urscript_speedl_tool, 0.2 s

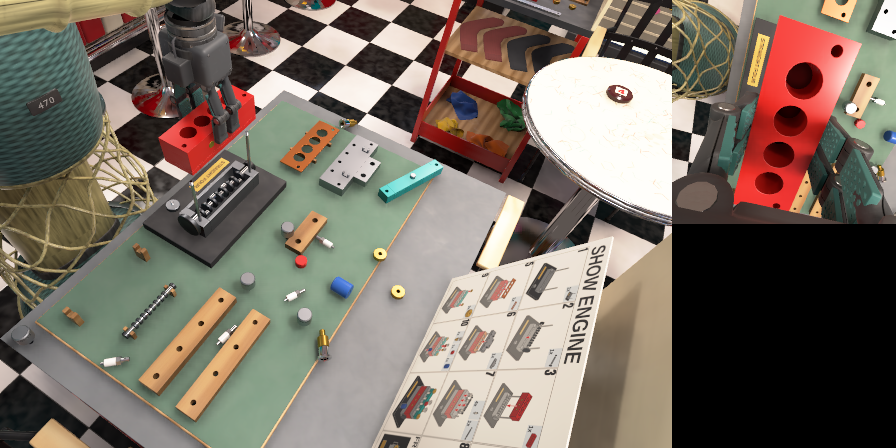R -155 491 561, 2 100 1, 87 -1 -50, 56. Base. Camera 724, 8 80 60, 100 -10 0

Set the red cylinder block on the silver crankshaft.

speedl(in_tool([-0.016, 0.007, 0.059, 0.00, 0.00, 0.00]), a=5)
rq_move(151)
set_base([0.000, 0.000, 0.00])
